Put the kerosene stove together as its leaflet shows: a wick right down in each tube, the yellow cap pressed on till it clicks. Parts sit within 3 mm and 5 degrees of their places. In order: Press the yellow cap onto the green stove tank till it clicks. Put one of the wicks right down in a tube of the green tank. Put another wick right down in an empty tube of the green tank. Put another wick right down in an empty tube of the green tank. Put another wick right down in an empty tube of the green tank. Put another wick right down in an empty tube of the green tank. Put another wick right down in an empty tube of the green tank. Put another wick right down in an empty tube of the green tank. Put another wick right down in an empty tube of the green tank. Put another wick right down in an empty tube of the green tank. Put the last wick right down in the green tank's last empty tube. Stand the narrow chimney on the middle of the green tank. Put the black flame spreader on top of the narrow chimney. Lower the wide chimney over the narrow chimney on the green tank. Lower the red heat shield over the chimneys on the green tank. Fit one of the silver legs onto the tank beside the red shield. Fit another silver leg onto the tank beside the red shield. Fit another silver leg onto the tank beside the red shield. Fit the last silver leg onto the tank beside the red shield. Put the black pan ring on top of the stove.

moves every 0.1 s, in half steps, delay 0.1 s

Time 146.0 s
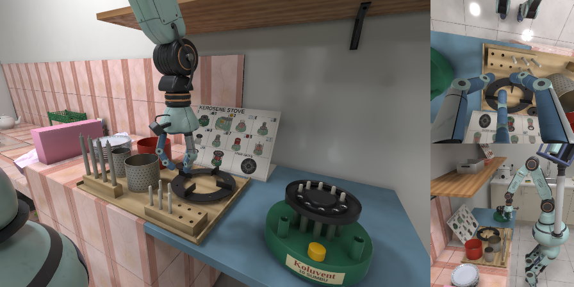C518 R476554369501600500438501578031t500477647i520512646m480512646e447417335

R462522506
R483526503
R496526502
R500518500
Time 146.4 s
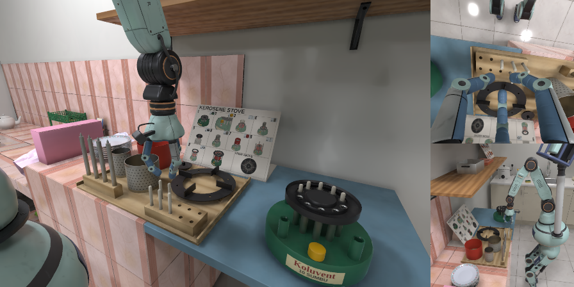C518 R469560370500600500438501578031t500477647i520512646m480512646e445418338

hold
R500502500
hold
hold
R501522498t500504500i497499500m502498500
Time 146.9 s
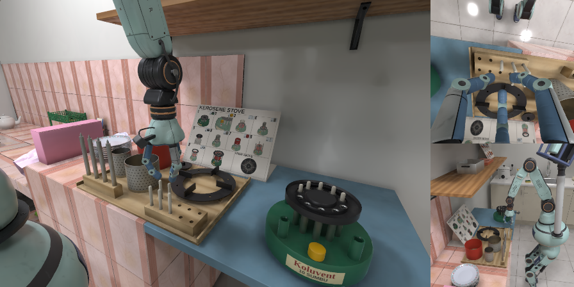C518 R468561370500600500438500578031t500477647i520512646m480512646e447419340

R501544496t500506500i496498500m504498500
R501558496t500506500i496498500m504498500
R501560498t500506500i496497500m504498500
R500546500t500506500i496497500m504497500
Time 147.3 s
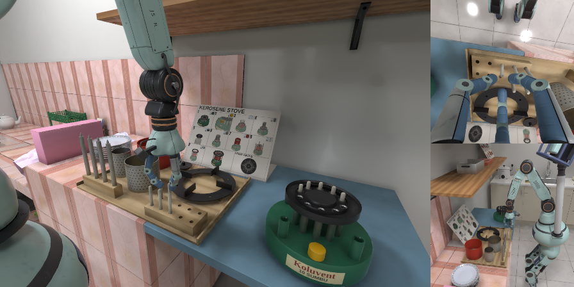C518 R469570370500600500438500578022t500482647i517510646m483510646e451424347

R500526500t500506500i496497500m504497500
R500510500t500505500i496498500m504497500
Ri496498500m504498500
Ri496498500m504498500
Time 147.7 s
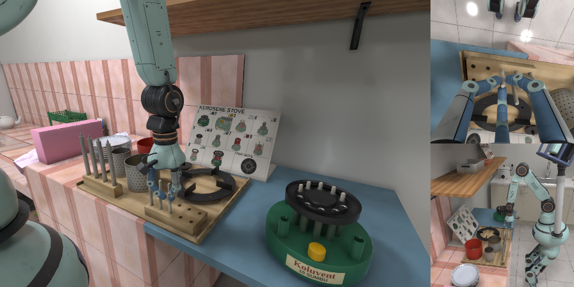C518 R469577370500600500438500578011t500489647i513507647m487507647e455429352

Rt500503498i496498498m504498498
Rt500507496i492496495m507496495
Rt500506497i494497496m506497496
Rt500506498i494496497
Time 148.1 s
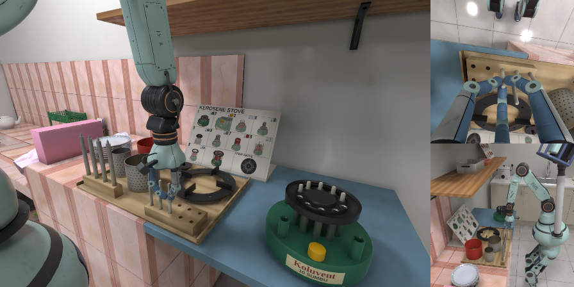C518 R469576370500600500438500578005t500491646i510506646m490505646e455429352

Rt500506498i493496497m506497497
R500498500t500506497i493495496m507496496
R500486500i492495495
R498470499
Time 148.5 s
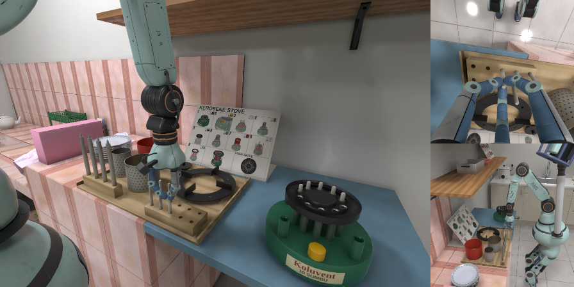C518 R469576370500600500438500578004t500492646i510506646m490506646e455429352

R500444500
R504426498500498500500t500506497m508496496
R524428492500494500500t500507497i491495495
R549440487500490500500t500508496i490494494m509495495
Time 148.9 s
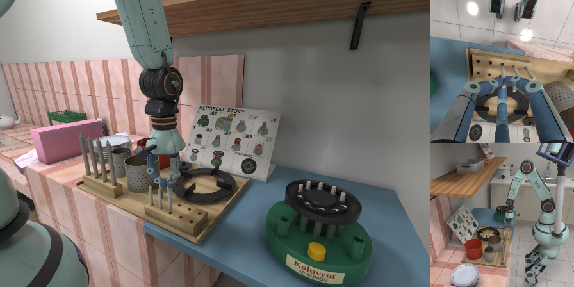C518 R469565370500600500438500578004t500492646i510506646m490505646e449421343

R574454482500486500500
R593462480500482500500t500507496
R598464478498480499500
R599464477498478499500
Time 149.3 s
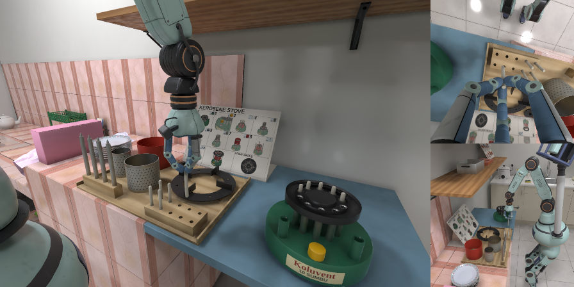C518 R484554366500600501430499571004t500493646i510506646m491506646e449417333

R596466477498478499500
R598468478498478499500
R600474480498478499500
R598478483499478497500
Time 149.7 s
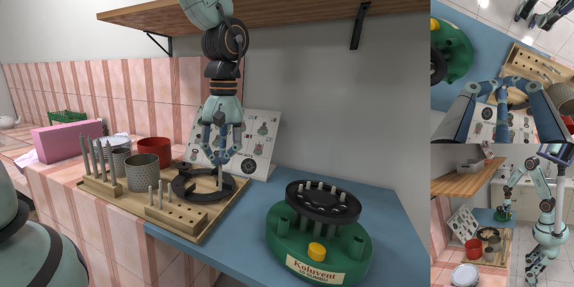C518 R506546361499600500419499558004t500493646i510506646m491506646e456419330

R599478481499478497500
R600476480498478499500
R600476480500480500500
R596474477501484498500
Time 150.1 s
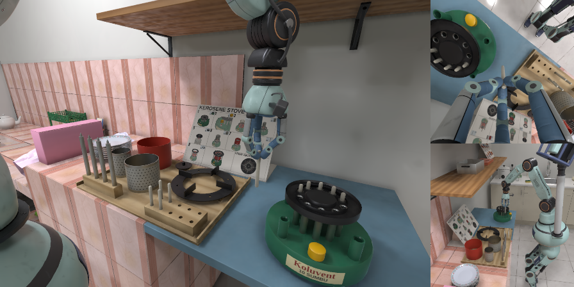C518 R528541357499600500410500543004t500493646i510506646m491506646e466423330

R583476480499486497500
R565482485499490497500
R540492490
R520500494500498500500
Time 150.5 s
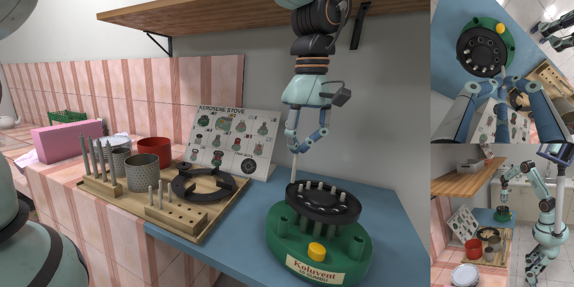C518 R547536353500600500406500533004t500493646i510506646m491506646e475429328

R508504498m510496495
R502506501
hold
hold
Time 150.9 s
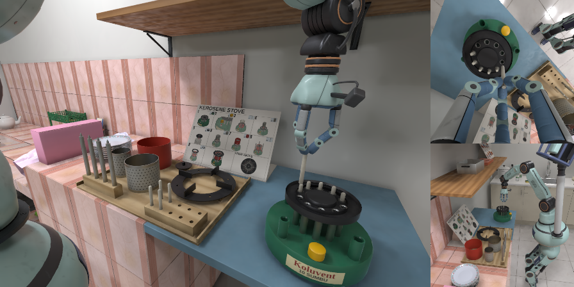C518 R549536352500600500405499533004t500493646i510506646m491506646e477430328

hold
R501522498
R505544496
R504548498
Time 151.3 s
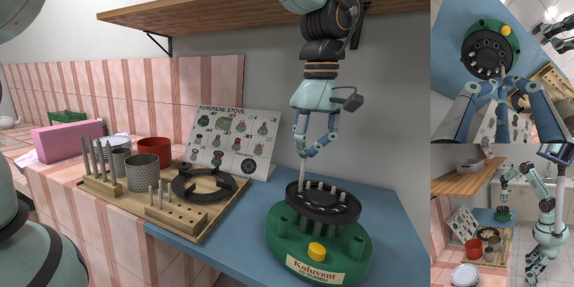C518 R549540352500600500405500533004t500493646i510506646m491506646e478431329

R501542498
R500544500
R499554502
R501562503
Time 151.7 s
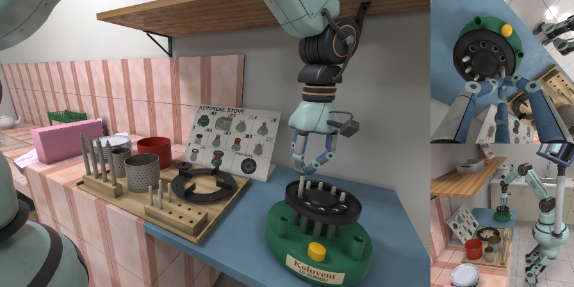C518 R550550352500600500405500533004t500493646i510506646m491506646e482435330

R502562501
R502548501
R500534500
R500518500
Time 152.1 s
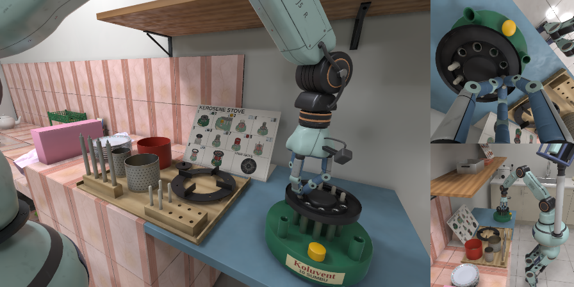C518 R550562352500600500405499533004t500493646i510506646m491506646e487441332

hold
Ri490496495
hold
Rt500506497i492497496m507497496
Rt500502499i497499499m502499499
R497498501t500499500i501500500m499501500
R497486501t500497500i503502500m497502500
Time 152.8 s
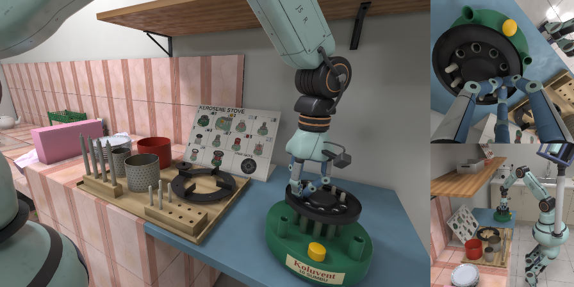C518 R550563352500600500405500532004t500492646i510505645m490506646e488442333

R497474501t500495500i504503500m496503500
R497468501t500485500i511507500m490506500
R491468503t500488500i508505501m493504501
R475476510i505503501m495502501
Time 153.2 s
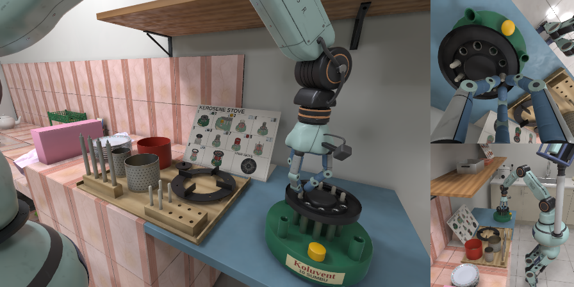C518 R549559352500600500405500533017t500485646i515508645m486509646e486439332

R455486518500502500500
R432488530500504500500m499500500
R416488536500506500500
R406488537500506500500
